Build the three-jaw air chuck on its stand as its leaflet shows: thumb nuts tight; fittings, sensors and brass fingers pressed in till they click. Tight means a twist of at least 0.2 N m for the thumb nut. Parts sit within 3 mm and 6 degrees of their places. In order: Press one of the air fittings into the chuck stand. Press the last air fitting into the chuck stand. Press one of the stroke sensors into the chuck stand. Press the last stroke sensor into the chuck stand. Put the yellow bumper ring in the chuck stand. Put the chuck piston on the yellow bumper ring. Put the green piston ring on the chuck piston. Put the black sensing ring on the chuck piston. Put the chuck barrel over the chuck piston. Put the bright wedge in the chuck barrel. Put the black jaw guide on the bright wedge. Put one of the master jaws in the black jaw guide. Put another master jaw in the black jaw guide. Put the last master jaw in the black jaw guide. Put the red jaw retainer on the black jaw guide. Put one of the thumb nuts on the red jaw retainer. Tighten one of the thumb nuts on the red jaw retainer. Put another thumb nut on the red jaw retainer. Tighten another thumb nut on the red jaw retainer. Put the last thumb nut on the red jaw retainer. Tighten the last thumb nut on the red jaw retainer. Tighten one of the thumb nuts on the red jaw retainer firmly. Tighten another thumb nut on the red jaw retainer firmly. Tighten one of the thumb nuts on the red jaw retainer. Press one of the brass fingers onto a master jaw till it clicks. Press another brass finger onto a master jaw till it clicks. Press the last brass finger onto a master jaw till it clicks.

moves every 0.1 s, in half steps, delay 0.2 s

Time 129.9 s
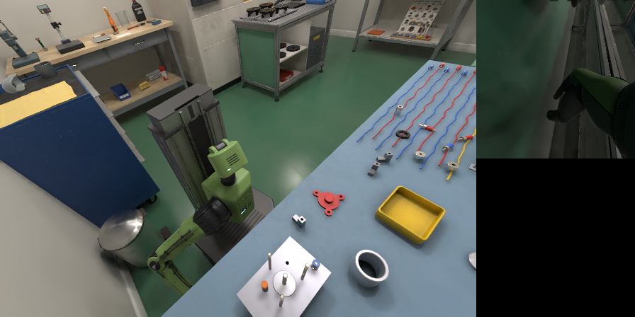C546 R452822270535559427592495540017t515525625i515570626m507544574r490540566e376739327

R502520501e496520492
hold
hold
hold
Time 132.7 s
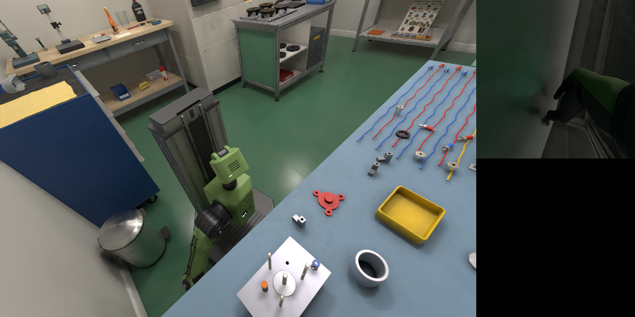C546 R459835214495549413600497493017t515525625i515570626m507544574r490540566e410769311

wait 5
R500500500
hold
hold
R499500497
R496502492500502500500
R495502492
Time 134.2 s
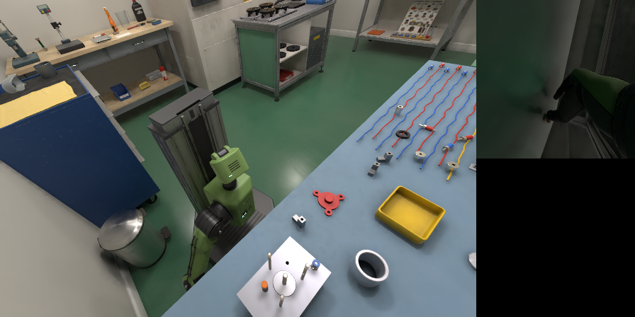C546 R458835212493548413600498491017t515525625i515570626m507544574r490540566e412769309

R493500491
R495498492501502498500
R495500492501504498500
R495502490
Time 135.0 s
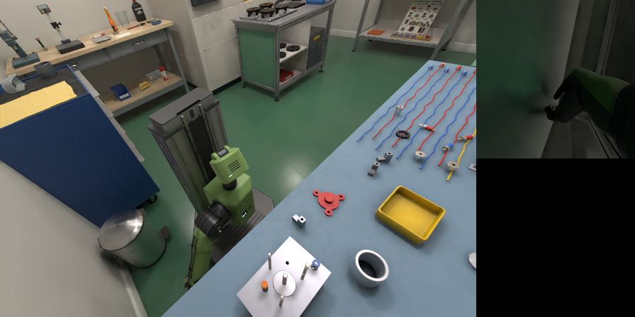C546 R456836208489549414599497486017t515525625i515570626m507544574r490540566e414769307

R500500487500504500500
R500502489500504500500
R500500489500504500500
R498502489502504501500
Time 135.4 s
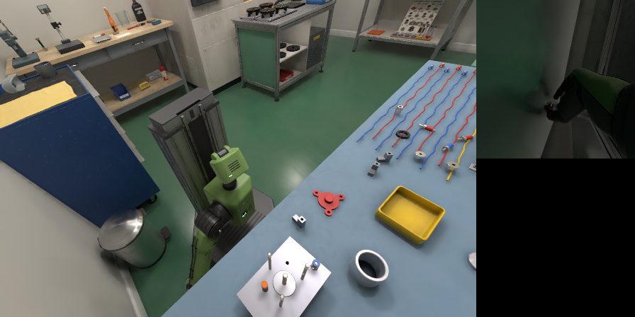C546 R455836206486550414599498483017t515525625i515570626m507544574r490540566e417769305

R498502489502506501500
R500500487
R500500487500504500500
R499500491
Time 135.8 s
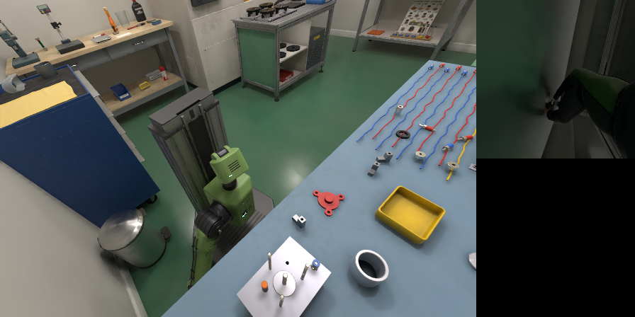C546 R455836203483550415598498480017t515525625i515570626m507544574r490540566e419769304

R500500496500502500500
hold
hold
R500502500
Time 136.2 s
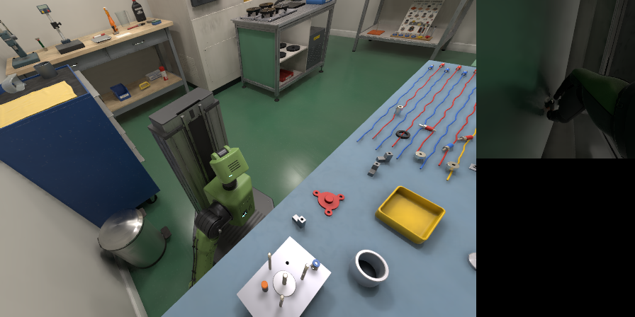C546 R455836202482551416598499478017t515525625i515570626m507544574r490540566e421768303

R500504500
hold
hold
Rt500504500i500495500
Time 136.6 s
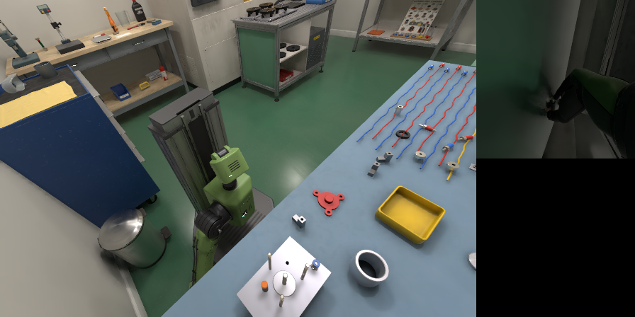C546 R455837202482550416598499478017t515525624i515570626m507544574r490540566e421769303

Rt500505500i500494500
Rt500505500i500494500
Rt500505500i500493500
Rt500505500i500494500
Rt500505500i500493500
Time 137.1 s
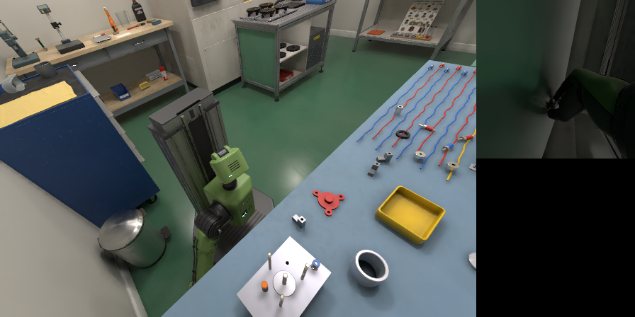C546 R455837202482550416598499478010t515529625i515565626m507544574r490540566e421769303

Rt500505500i501493500
Rt500505500i501492499
Rt501503499i501494498
Rt501507497i501491496m500500498r500500498
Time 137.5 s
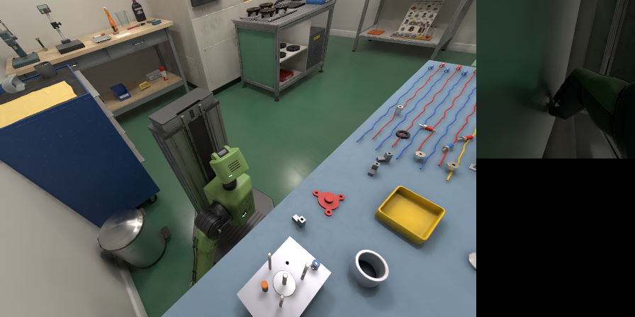C546 R455837202482550416598498478002t514534625i516558627m507544574r490540566e421769303

Rt502511496i502488495m500500497r500500497
Rt501512496m500500497
Rm500500497r500500497
Rm500500497r500500497
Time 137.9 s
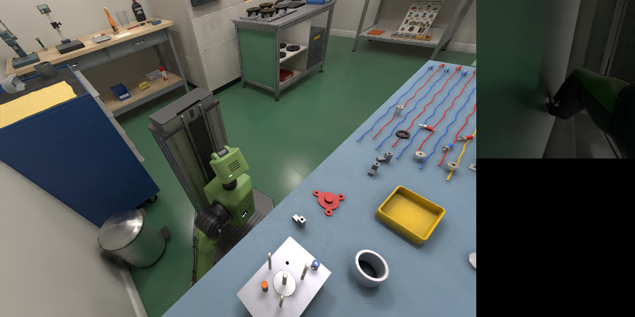C546 R455837202482550416598499478001t515534624i516556626m507544572r490540564e421769303

Rt502512496i502488496m500500497
Rm500500497r500501497
R499498502m500500497r500501497
R499494504498498499500m500500497
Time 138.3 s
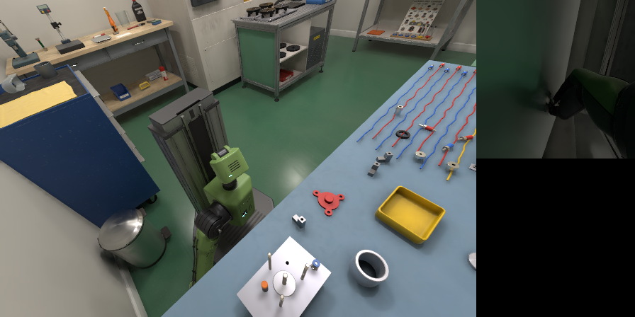C546 R455837202482550416598499478000t515535624i516556626m507544569r490540561e421769303

R500492506498496499500m500500497r500501497
R501492509497496501500
R502494518498492499500m500501498
R501496532498490499500m500501498r500502499
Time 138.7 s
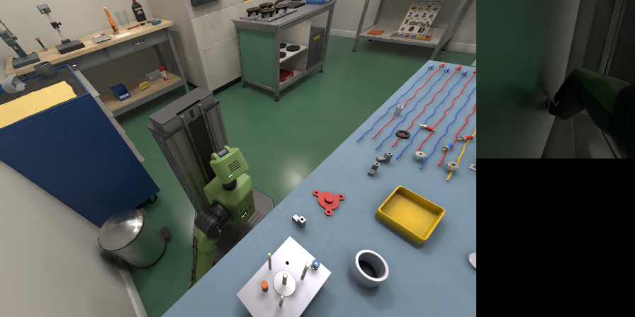C546 R455836203483550415598498479000t515535624i516557626m507544565r490541558e419768303

R503496548500486500500
R507494560501482498500
R510494566501480498500
R511492566501482498500
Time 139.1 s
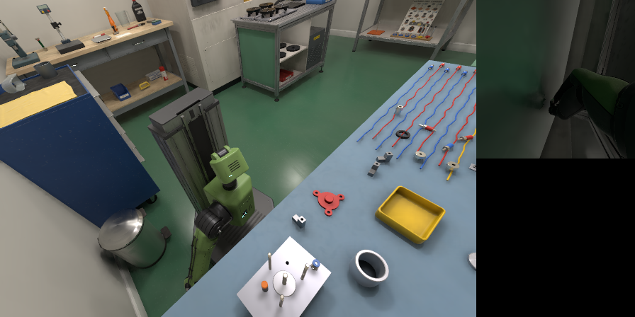C546 R456835211491550414599498488001t515535624i516557626m507545563r490543556e410768309

R514490565501482496500
R511490566501484496500
R501490565503484499500
R493488566504482501500
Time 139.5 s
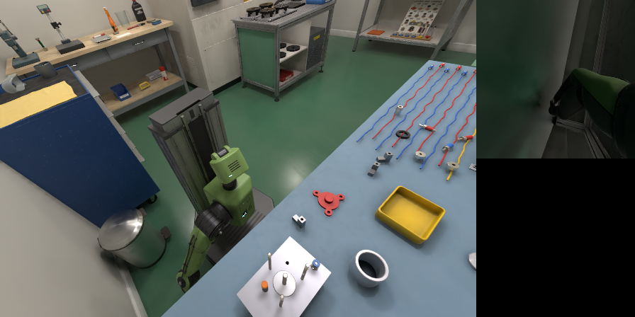C546 R459833225503550414600496502001t515535624i516557626m507545563r490544556e401766316

R486486565504482501500
R484486565504480501500
R482488564503478503500
R481488563502478505500
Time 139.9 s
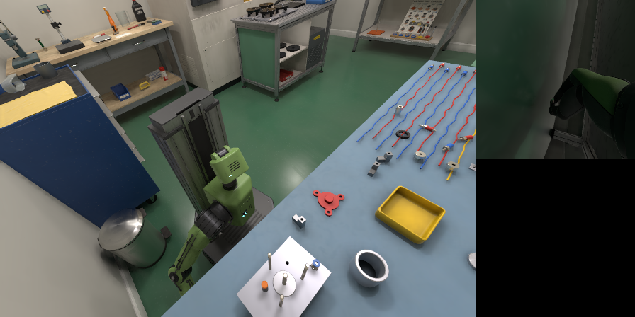C546 R458831237513553416599497513001t515535624i516557626m507545563r490544556e393762319

R482490564503480503500
R486494565504482501500
R488496566504484500500
R490496567507486498500
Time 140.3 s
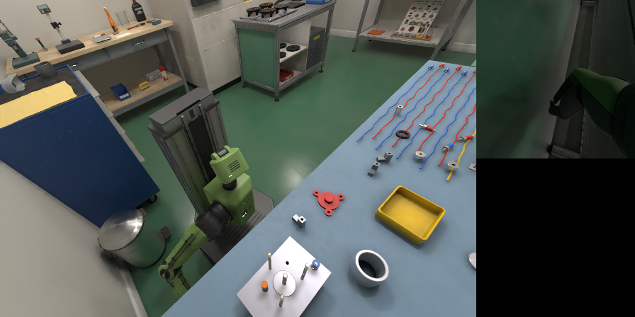C546 R455829252525555420596499529001t515535624i516557626m507545563r490544556e382752322

R490496567508486496500
R491496565505488498500
R495496564504490500500
R499496566503492499500
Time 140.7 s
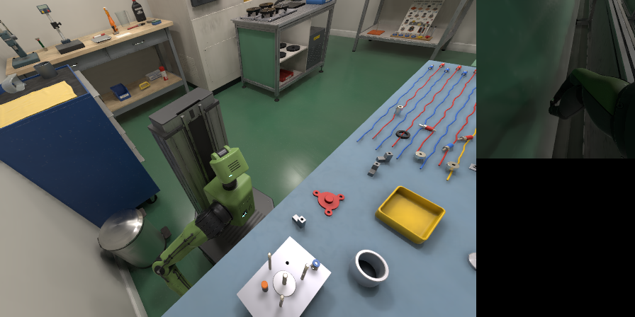C546 R453829267534558426592496539001t515535624i516557626m507545563r490544556e376747326

R501496566503494499500
R501494565503494499500
R500492558
R500492547500496500500
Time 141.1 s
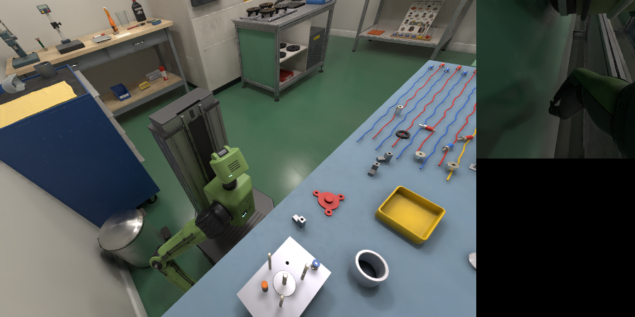C546 R453828281538559429590495544001t515535624i516557626m507545563r490544556e373745333

R500494528
hold
hold
hold
